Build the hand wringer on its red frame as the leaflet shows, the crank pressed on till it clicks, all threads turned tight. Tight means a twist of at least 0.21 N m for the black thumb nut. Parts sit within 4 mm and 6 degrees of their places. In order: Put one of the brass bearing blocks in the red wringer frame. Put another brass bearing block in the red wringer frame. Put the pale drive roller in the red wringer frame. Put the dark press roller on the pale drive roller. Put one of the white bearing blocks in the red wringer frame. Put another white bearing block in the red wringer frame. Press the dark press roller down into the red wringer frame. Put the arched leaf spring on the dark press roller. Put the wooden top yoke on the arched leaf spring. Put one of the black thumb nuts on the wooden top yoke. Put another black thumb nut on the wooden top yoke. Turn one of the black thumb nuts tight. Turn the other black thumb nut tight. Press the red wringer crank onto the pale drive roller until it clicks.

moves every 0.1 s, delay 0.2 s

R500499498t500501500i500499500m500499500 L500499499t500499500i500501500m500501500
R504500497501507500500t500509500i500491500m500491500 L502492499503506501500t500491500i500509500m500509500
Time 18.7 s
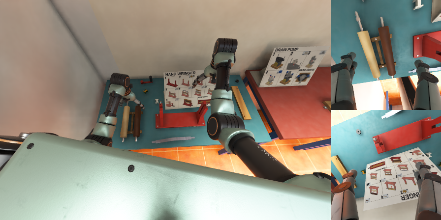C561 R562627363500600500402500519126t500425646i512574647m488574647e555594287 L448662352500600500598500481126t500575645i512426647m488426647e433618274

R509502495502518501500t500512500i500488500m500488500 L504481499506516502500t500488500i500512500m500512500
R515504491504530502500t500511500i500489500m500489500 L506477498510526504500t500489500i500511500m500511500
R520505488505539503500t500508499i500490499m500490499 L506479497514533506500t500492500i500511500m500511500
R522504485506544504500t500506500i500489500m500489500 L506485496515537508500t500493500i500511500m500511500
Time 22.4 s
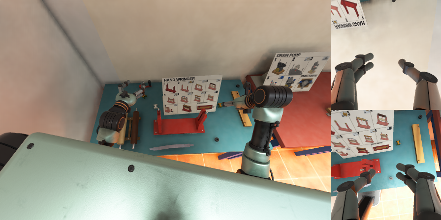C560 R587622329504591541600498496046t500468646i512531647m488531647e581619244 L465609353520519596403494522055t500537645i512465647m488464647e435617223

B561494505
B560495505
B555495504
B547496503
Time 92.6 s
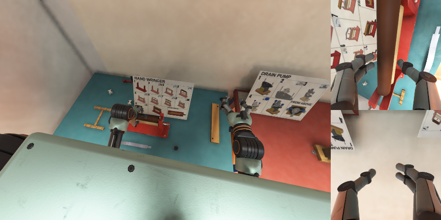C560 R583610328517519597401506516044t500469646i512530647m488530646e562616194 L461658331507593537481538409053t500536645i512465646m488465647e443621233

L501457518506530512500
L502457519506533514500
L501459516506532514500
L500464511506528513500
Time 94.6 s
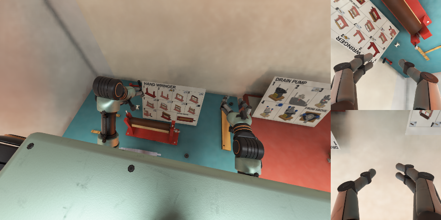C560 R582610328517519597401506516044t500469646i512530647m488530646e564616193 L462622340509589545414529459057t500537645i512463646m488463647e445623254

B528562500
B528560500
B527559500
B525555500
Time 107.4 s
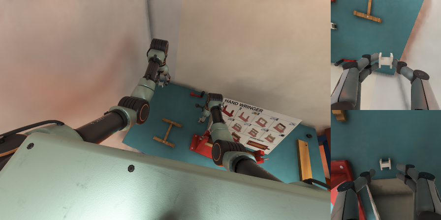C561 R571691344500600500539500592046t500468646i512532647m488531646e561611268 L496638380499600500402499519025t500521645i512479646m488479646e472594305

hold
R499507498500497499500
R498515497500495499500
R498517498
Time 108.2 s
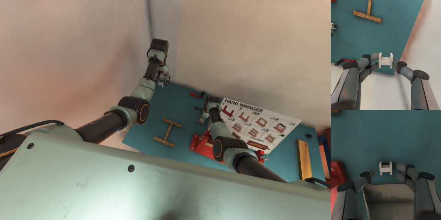C561 R571699344500600500535500594046t500468646i512532647m488531646e562610270 L496638380499600500402499519025t500521645i512479646m488479646e472594305

hold
R499499498
hold
hold
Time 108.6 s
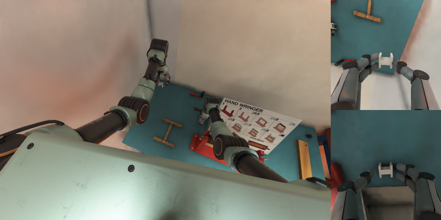C561 R571701344500600500535500594046t500468646i512532647m488531646e563609272 L496638380499600500402499519025t500521645i512479646m488479646e472594305

hold
R499499499t500506500i500495500m500495500 L502483504503500499500
R499500499500499500500 L504465510507500498500
Rt500506500i500495500m500495500 L506453513509501497500
Rt500506500i500495500m500495500 L506448514510501497500
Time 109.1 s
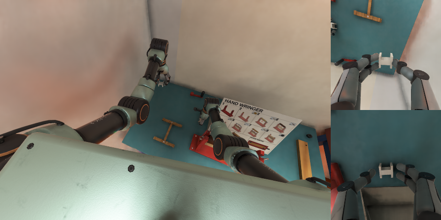C561 R570702344500600500535500594045t500469646i512531647m488531646e563609272 L496635381500600502402499519025t500521645i512479646m488479646e473593305

R500499499t500506500i500495500m500495500 L505452513510500497500
Rt500506500i500495500m500495500 L503464509507499498500
Rt500506500i500495500m500495500 L502479504
Rt500502499i500499500m500499500 L500493500
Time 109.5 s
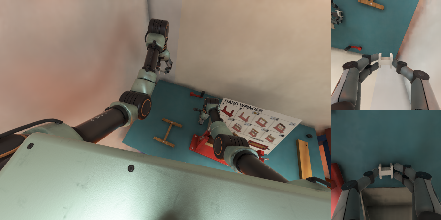C561 R570702344500600500534500594030t500477646i512525647m488524646e563608273 L499615387504599516402501520025t500521645i512479646m488479646e475589308

Rt500507497i500495498m500496498
R500497498t500513495i500491497m500491497 L499499499501500500500
R500491498t500516494i500488496m500488496
R500483498
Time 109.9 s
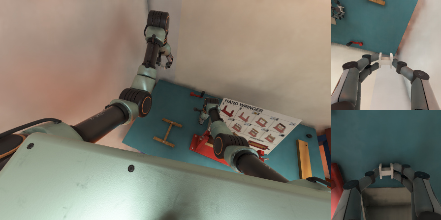C561 R570702344500600500534500594026t500479646i512523647m488523646e563608272 L499610389505598519402501519025t500521645i512479646m488479646e475587309

R499474499500499500500i500488496
R499466502500497500500
R499456509500489500500
R498448516500481500500
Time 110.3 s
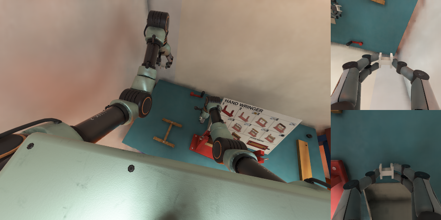C561 R570696344500600500534500594025t500480645i512522646m488523646e561611269 L499610389505598519402501519025t500521645i512479646m488479646e475587309

R497443521500476500500
R496443522501475501500
R494444521502474501500
R494446520503472500500
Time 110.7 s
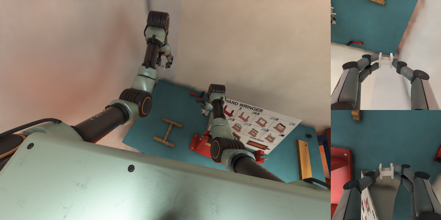C561 R570675350500600501510499599025t500480645i512522646m488522646e560609271 L499610389505598519402501519025t500521645i512479646m488479646e475587309

R495444520503470500500
R495443520503468500500
R495442520505464499500
R496445518505462497500
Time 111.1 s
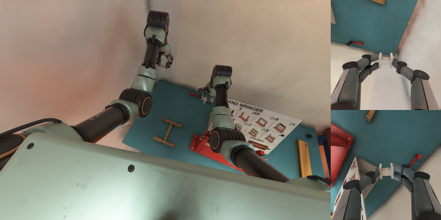C561 R568651360498600504469495595025t500480645i512522646m488522646e559604278 L499610389505598519402501519025t500521645i512479646m488479646e475587309

R498449517505464495500
R499456514505469495500
R499464511505477495500
R499475507504485496500
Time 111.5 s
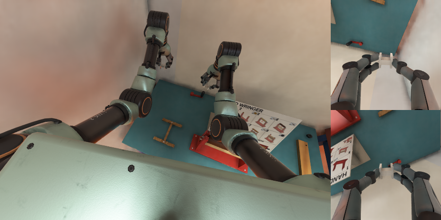C561 R566628368498599510424492565025t500480645i512522646m488522646e558595287 L499610389505598519402501519025t500521645i512479646m488479646e475587308

R499487502502493498500
R500495500
hold
hold
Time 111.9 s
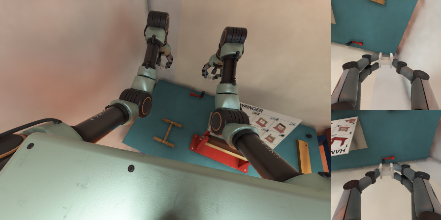C561 R566616373501599516410494543025t500480645i512522646m488522646e558591290 L499610389505598519402501519025t500521645i512479646m488479646e475587308

hold
B496497498
B488490494
B479483490
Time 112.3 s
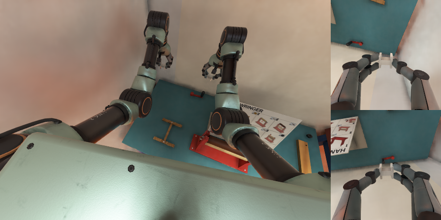C561 R566616373501599516410494544025t500480645i512522646m488522646e558591290 L499610389505598519402501519025t500521645i512479646m488479646e475587308

B471476487
B463471483
B457466480
B453463478
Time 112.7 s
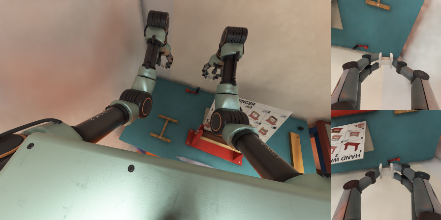C561 R566617371501599515410494544025t500480645i512522646m488522646e557591291 L500610388505598519402501519025t500521645i512479646m488479646e475587308

B450461477
B449460477
B448459476
B449460476
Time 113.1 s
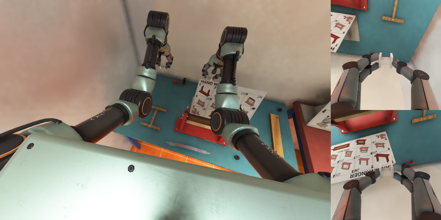C561 R566616372501599516410494544025t500480645i512522646m488522646e555591294 L499610389505598519402501519025t500521645i512479646m488479646e473587311

B451461477
B457466480
B462470482
B468475485
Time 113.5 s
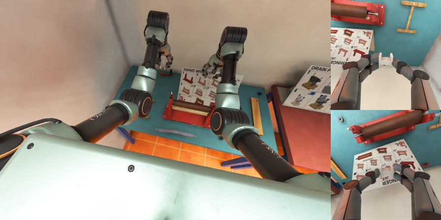C560 R566616373500599516410493544025t500480645i512522646m488522646e555591294 L499610389505598519402501519025t500521645i512479646m488479646e472587312

B476481488
B485488493
B493494497
hold
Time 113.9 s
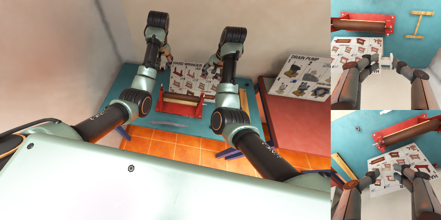C560 R566616374500599516410493544025t500480645i512522646m488522646e556590293 L499610390504598519402501519025t500521645i512479646m488479646e473587311

hold
hold
hold
hold
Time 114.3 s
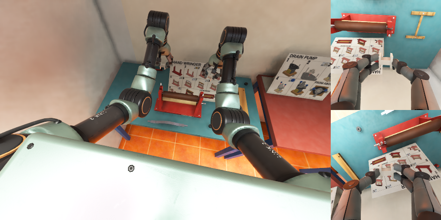C561 R566617373501599516410494544025t500480645i512522646m488522646e558590290 L499610389505598519402501519025t500521645i512479646m488479646e475587308

hold
hold
hold
hold
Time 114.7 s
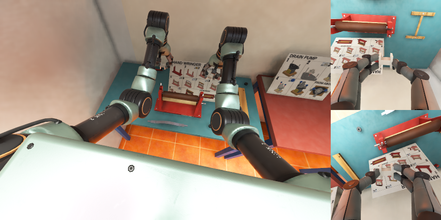C561 R566616373501599516410494544025t500480645i512522646m488522646e557591291 L499610389505598519402501519025t500521645i512479646m488479646e475587309

R498510496497496500500 L497513494495500501500
R496521491495492500500 L494528488490500502500
R495529489493488500500 L492539485489500502500
R495532489492486499500 L491544484490500502500
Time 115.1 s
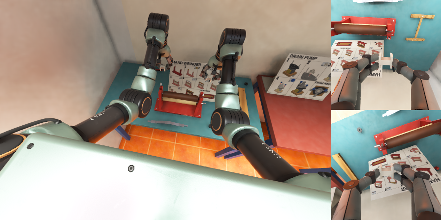C561 R566620372500599513409495540025t500480645i512522646m488522646e558591290 L498614387504599514402501519025t500521645i512479646m488479646e475587308

R496528490492488500500 L492539486492500501500
R496523491494490500500 L493531488494500501500
R498511494497494500500 L496516493
L499504496
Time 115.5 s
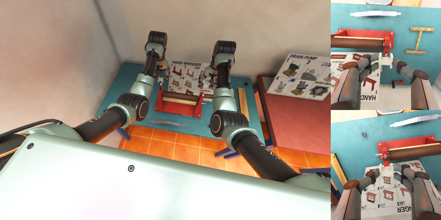C561 R564633367499600501403499523025t500480645i512522646m488522646e558592289 L495632381501600500402501519025t500521645i512479646m488479646e472591307

hold
hold
R500499499
hold
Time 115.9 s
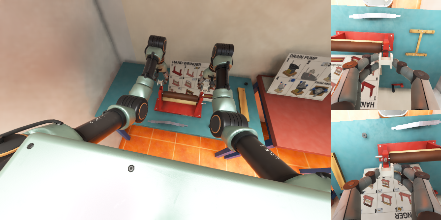C561 R563635367499600499402499520025t500480645i512522646m488522646e557593289 L494635380501600499402501519025t500521645i512479646m488479646e471593306

R500499499
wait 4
R500498498 Lt500486495i500512496m500513496
hold
R500499498
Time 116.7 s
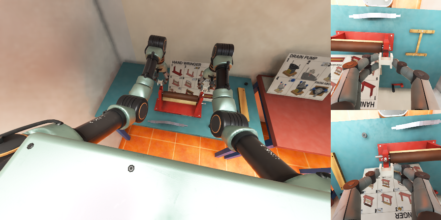C561 R563635367499600500402499520025t500480645i512522646m488522646e557593289 L494635380501600499402501519025t500521645i512479646m488479646e471593306

hold
hold
R500504499 L500505498
R500511499 L500511498
R500518498501499500500 L500517498
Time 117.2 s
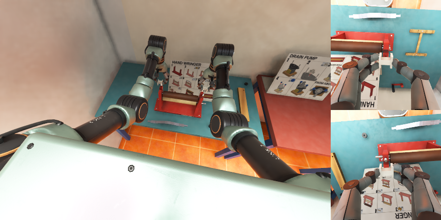C561 R563635366499600499402499520025t500480645i512522646m488522646e558593289 L494635380501600499402501519025t500521645i512479646m488479646e471593306

R500520499 L500519499501499500500
R500519498 L500520498
R499517498500499500500 L500518498
R499513498 L499513498
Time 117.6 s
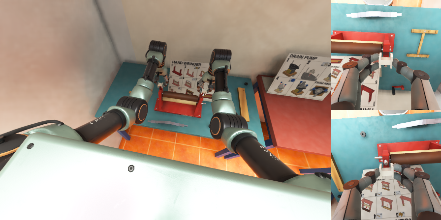C561 R564642367499600500402499519025t500480645i512522646m488522646e558594287 L495642380501600499402501519025t500521645i512479646m488479646e471594305

R500508499 L499507499
R500504499 L500503499
R500502499 L500502499
hold
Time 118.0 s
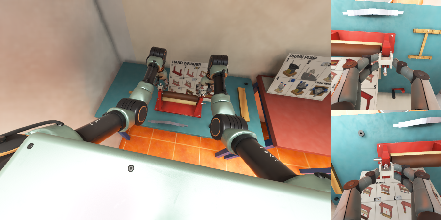C561 R564648367499600500402499518025t500480645i512522646m488522646e558595287 L495648380501600499402501518025t500521645i512479646m488479646e470595304

hold
hold
R499506498 L500506498
R499514498 L500514498500501500500
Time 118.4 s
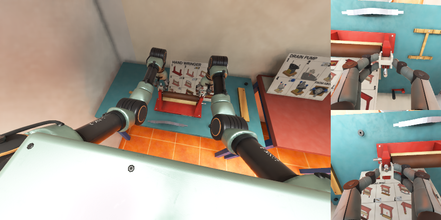C561 R564649367499600500402499518025t500480645i512522646m488522646e558595287 L495649380501600500402501518025t500521645i512479646m488479646e470595304

R500516498 L500516498
R500513498 L500513498
R500509497 L499509498
R500506497 L499506498
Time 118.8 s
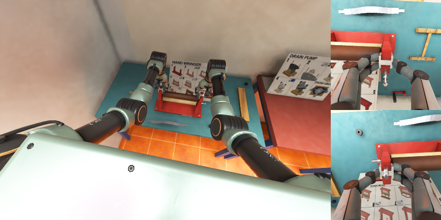C561 R564655367499600500402499518025t500480645i512522646m488522646e559595286 L495655380501600499402501519025t500521645i512479646m488479646e470595304

hold
L500499498
R500500498
hold
hold
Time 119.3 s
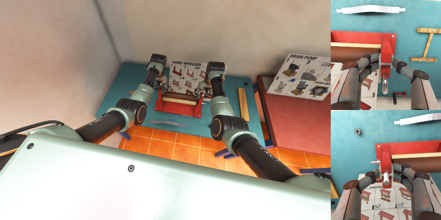C561 R563657367499600500402499518025t500480645i512522646m488522646e559596286 L495657380501600499402501519025t500521645i512479646m488479646e470596304

Rt500511497i500491498m500491498 Lt500489496i500509497m500509497
Rt500504499i500497499m500497499 Lt500496499i500503499m500503499
Rt500499500i500501500m500501500 Lt500501500i500499500m500499500
Rt500498500i500502500m500502500 Lt500502500i500498500m500498500
Rt500497499i500503500m500504500 Lt500503500i500497500m500496500
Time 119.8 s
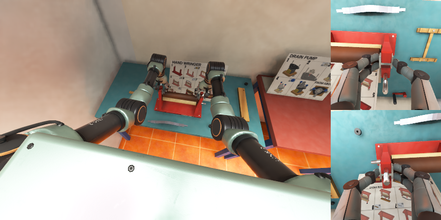C561 R564657367499600500402499518026t500479646i512523646m488522646e559596287 L495657380501600500402501519026t500522645i512479646m488479646e470596304

Rt500497499i500504500m500505500 Lt500503500i500496500m500495500
Rt500493500i500506500m500509501 Lt500506499i500494500m500492500
Ri500507500m500510501 Lt500505500i500494501m500492501
Rm500510501 Li500496500
